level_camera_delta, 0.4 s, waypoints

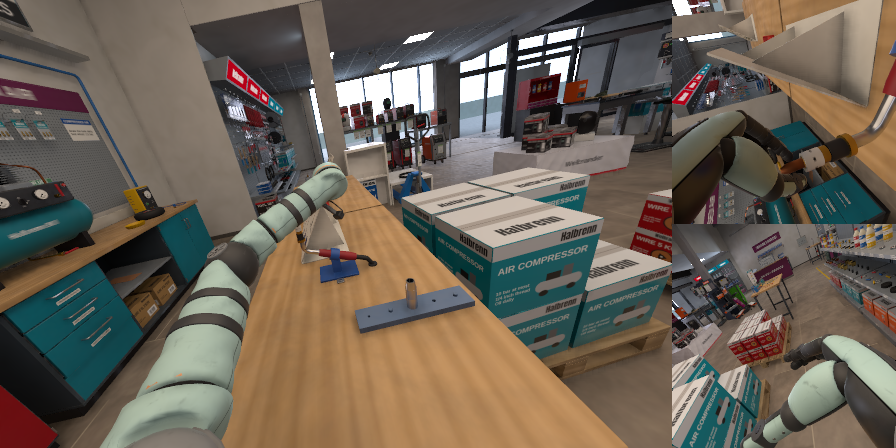R 347 98 -99, 13 36 92, 97 14 -19, 81, tips 13 -10 103, 18 89 104, 3 90 105. L -168 224 644, -79 61 0, 1 0 -100, 9, tips 13 -24 104, 13 -55 106, 6 -36 62. Base. Head 47 12. Camera 439, -7 37 93, 98 19 0

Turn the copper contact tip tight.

R500500500500500500500 L499501500500499499492t500495500i500506500m500500500
